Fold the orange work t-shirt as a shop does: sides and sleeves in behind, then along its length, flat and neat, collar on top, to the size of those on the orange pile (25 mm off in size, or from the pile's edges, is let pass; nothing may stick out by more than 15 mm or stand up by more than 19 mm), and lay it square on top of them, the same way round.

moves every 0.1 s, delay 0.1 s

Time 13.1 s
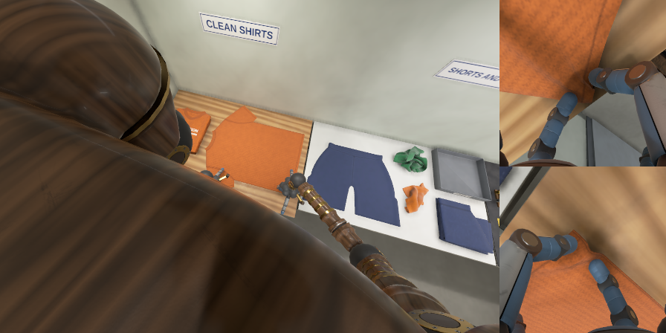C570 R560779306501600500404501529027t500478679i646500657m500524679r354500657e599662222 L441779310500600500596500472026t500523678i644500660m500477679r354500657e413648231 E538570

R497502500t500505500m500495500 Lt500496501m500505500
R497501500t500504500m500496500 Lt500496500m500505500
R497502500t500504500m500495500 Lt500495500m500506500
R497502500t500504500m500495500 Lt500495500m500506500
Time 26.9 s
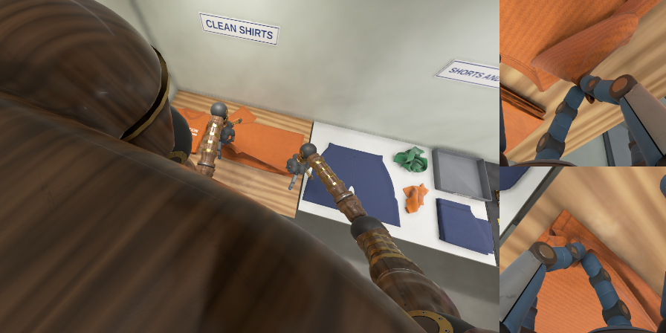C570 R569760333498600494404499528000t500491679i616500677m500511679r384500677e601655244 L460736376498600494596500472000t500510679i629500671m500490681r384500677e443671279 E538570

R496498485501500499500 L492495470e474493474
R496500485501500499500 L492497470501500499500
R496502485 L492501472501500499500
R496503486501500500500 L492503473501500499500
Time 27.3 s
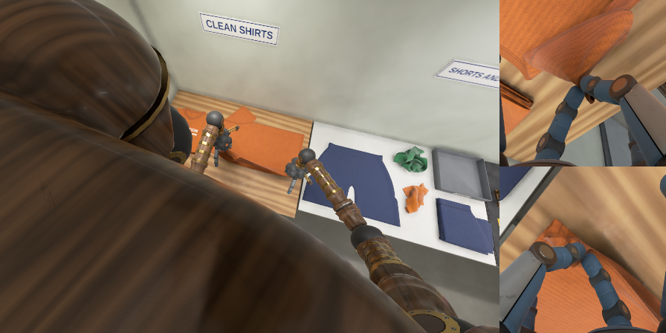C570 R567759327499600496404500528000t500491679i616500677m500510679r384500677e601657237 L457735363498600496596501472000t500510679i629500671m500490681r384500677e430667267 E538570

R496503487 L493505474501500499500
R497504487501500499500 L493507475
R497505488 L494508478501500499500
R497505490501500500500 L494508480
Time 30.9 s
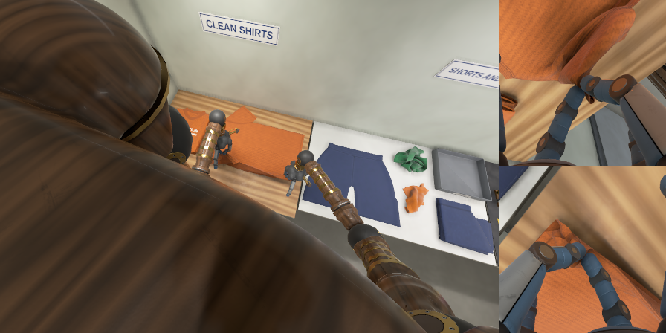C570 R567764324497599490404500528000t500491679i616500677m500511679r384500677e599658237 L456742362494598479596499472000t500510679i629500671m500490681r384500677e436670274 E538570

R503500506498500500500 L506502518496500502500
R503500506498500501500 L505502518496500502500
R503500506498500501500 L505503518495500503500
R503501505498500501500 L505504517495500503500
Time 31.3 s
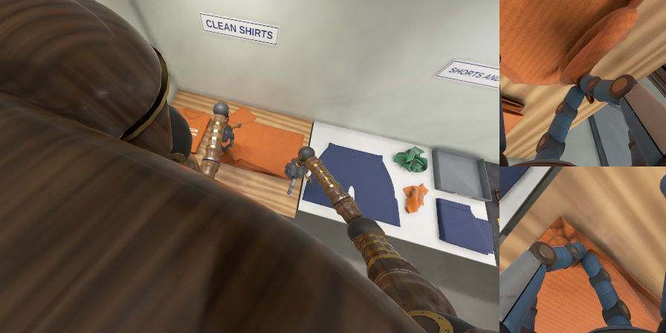C570 R568764327496599486404500528000t500491679i616500677m500510679r384500677e598656243 L458743370492595471596499472000t500510679i629500671m500490681r384500677e449672285 E538570

R503502505498500501500 L506505517496500502500
R503502505498500500500 L505506516496500502500
R503501505498500500500 L505506515496501502500
R503502505498500501500 L504506515496501502500
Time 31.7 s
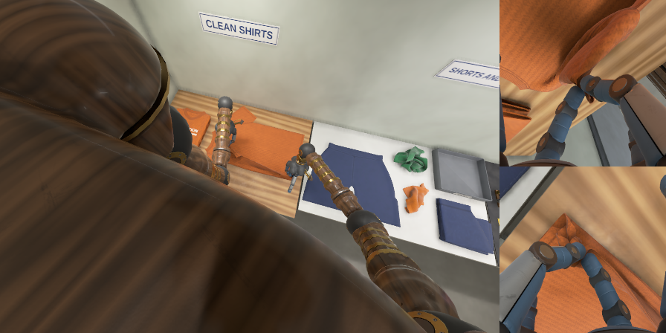C570 R569766330495598483404500528000t500491679i616500677m500510679r384500677e597654249 L460746378490592463596500472000t500510679i629500671m500490681r384500677e463671298 E538570

R503502504498500501500 L504507514496500502500
R502502503 L504507513496500502500
R502502503499500500500 L503507512497500502500
R502502503498500500500 L503506511497500501500
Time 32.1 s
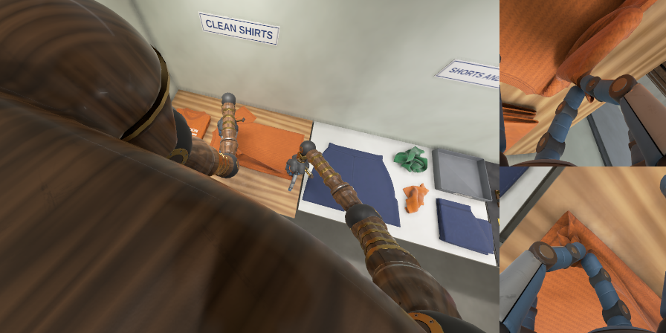C570 R570767332494598480404500528000t500491679i616500677m500510679r384500677e596653254 L461749384488589457596500472000t500510679i629500671m500490681r384500677e473667310 E538570

R502502503498500501500 L503506509497500501500
R502502502 L503506509498500501500
R502502501499500500500 L503506508498501501500
R502501501499500500500 L503505507498501501500
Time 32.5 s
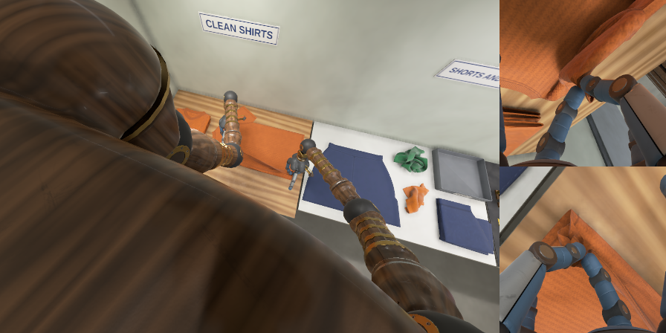C570 R571768333493597477404500528000t500491679i616500677m500510679r384500677e595651258 L462753389487587452596499472000t500510679i629500671m500490681r384500677e478663320 E538570

R502501501 L503504506498500501500
R502501501499500500500 L502503505499500501500
R501501500 L501502503500500501500
L500500501
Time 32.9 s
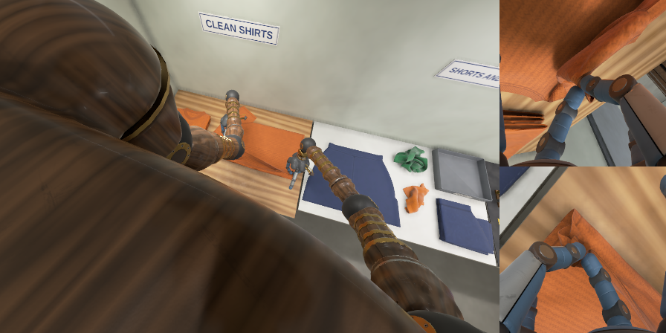C570 R571769335493597475404500528000t500491679i616500677m500510679r384500677e593650262 L463755392485585449596500472000t500510679i629500671m500490681r384500677e479660328 E538570

L500499499500500500500
hold
hold
R500499499
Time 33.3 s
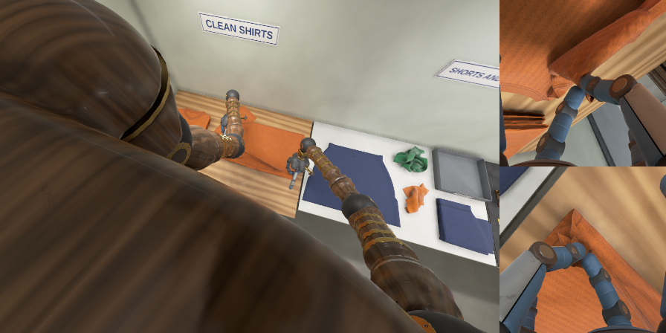C570 R571769335493597475404500528000t500491679i616500677m500510679r384500677e593649262 L463755392485585449596500472000t500510679i629500671m500490681r384500677e479659329 E538570

hold
hold
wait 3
L501499500
L501500502499500500500
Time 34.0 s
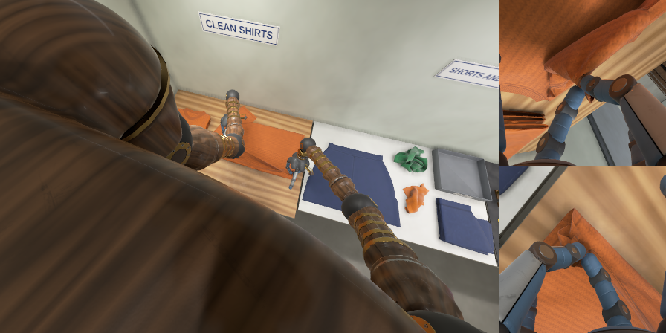C570 R571769335493597475404500528000t500491679i616500677m500510679r384500677e593649262 L463755392485585449596500472000t500510679i629500671m500490681r384500677e479659329 E538570

R501499499 L502501503
L502501504499500501500
R501499500 L502501505498500501500
R501500500 L502502506
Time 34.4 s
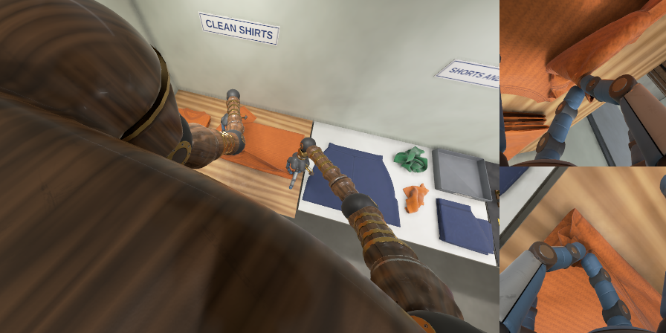C570 R572769335493597475404500528000t500491679i616500677m500510679r384500677e593649263 L464756394484584448596500472000t500510679i629500671m500490681r384500677e480657333 E538570

R501500500 L503502506499500500500
R501499499 L503501505499500501500
R502499499 L502500505499500501500
R502499499 L502501505499500500500
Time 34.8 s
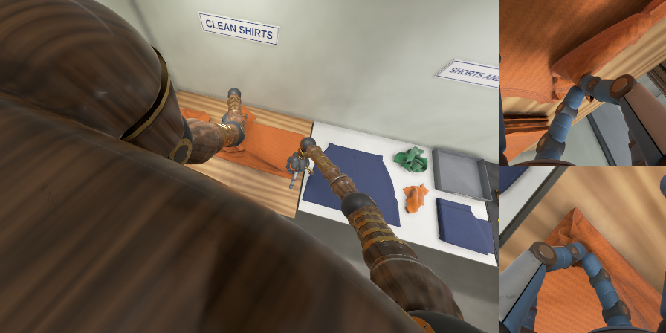C570 R572769335493597475404500528000t500491679i616500677m500510679r384500677e593649263 L465757397484582445596500472000t500510679i629500671m500490681r384500677e479653341 E538570

L502500504499500500500
L501499502
hold
hold
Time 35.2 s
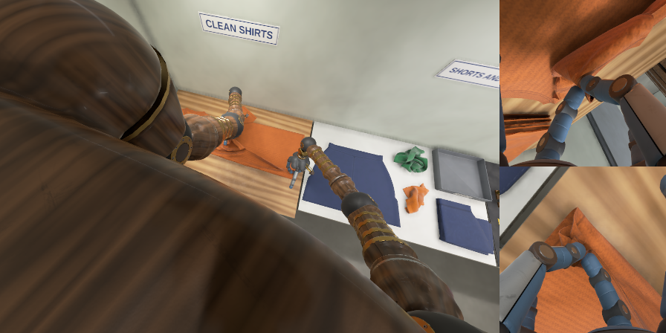C570 R572769336493597475404500528000t500491679i616500677m500510679r384500677e593649263 L465758399484581444596500472000t500510679i629500671m500490681r384500677e478649347 E538570

hold
hold
hold
hold
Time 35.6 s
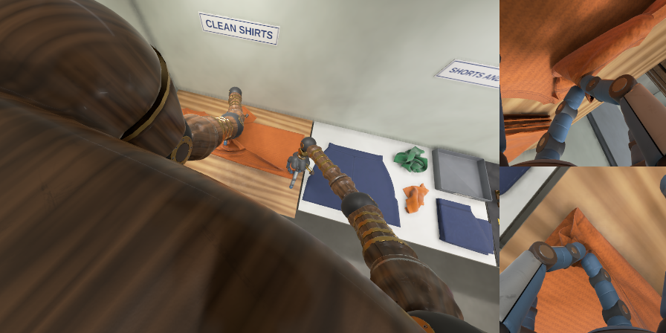C570 R572769336493597475404500528000t500491679i616500677m500510679r384500677e593649264 L466758399484581444596500472000t500510679i629500671m500490681r384500677e478649347 E538570

R501499499t500518487i504500498m500473480r495500498
Rt500499496i517500491m500495492r483500491
R500498499t500482500i524500485m500516499r477500486
Rt500481501i521500486m500522501r482500488
Rt500479502i514500489m500523504r487500490
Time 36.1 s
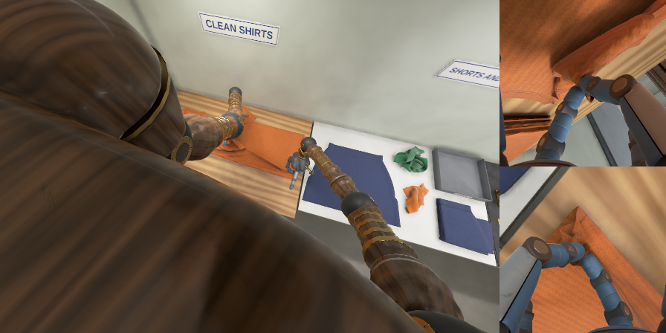C570 R572769336493597475404500528006t500486677i631500669m500512675r369500669e593649264 L466758399484581444596500472000t500510679i629500671m500490681r384500677e478649347 E538570

Rt500490501i508500493m500512502r491500492
Rm500504501
Rt500501500
Rt500501500m500499500
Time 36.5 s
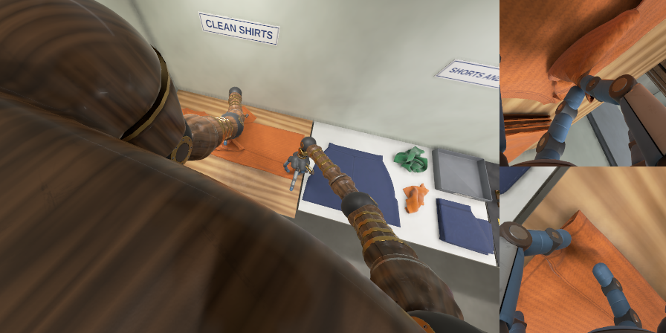C570 R572769336493597475404500528047t500467679i645500658m500533679r355500659e593649264 L465758399484581444596500472000t500510679i629500671m500490681r384500677e478649347 E538570

R501499499m500499500
hold
hold
R500498499
hold
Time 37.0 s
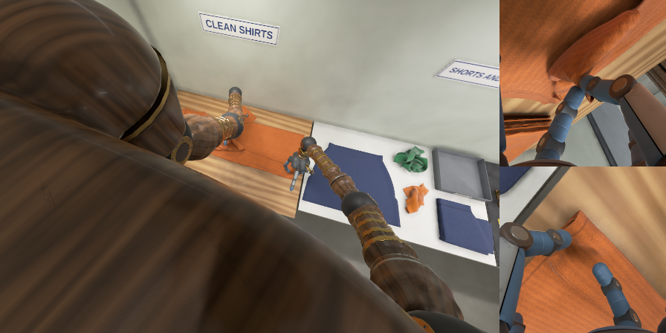C570 R572769336493597475404500528045t500468679i646500657m500532679r354500657e593648264 L466758399484581444596500472000t500510679i629500671m500490681r384500677e478649347 E538570

R500498499
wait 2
R501499499
R501498500
hold
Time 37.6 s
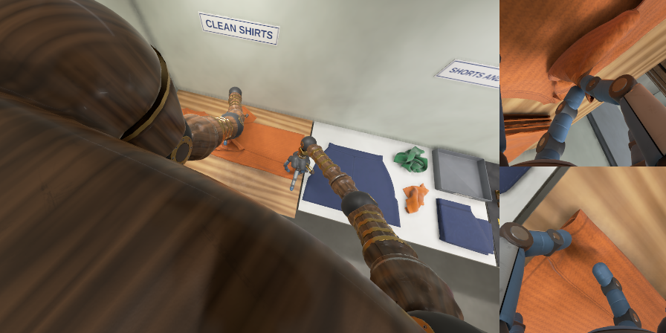C570 R573769337493597475404500528045t500468679i646500657m500532679r354500657e593648264 L466758399484581444596500472000t500510679i629500671m500490681r384500677e478649347 E538570

hold
hold
R500498499
hold
hold
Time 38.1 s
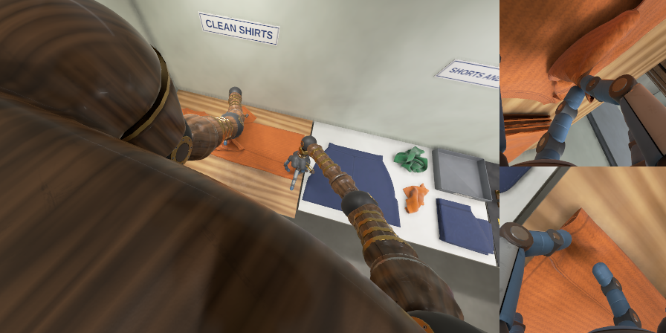C570 R573768337493597475404500528045t500468679i646500657m500532679r354500657e593648265 L466758399484581444596500472000t500510679i629500671m500490681r384500677e478649347 E538570

hold
L499496496499500500500
L499493493
L498491491499500501500
L497490490
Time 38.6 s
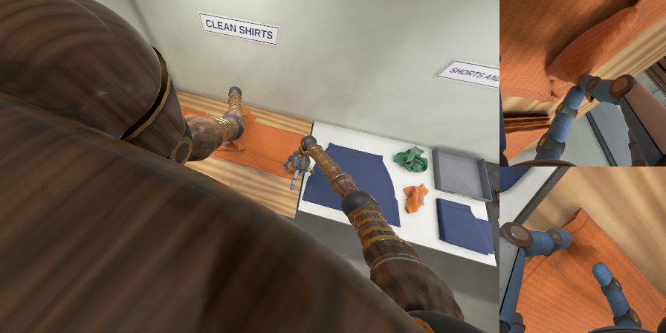C570 R573768337493597475404500528045t500468679i646500657m500532679r354500657e593648264 L465757398484581443596500472000t500510679i629500671m500490681r384500677e478650346 E538570

L497489489498500500500
L497488487497500500500
L496487486497500501500
L496486485497500501500
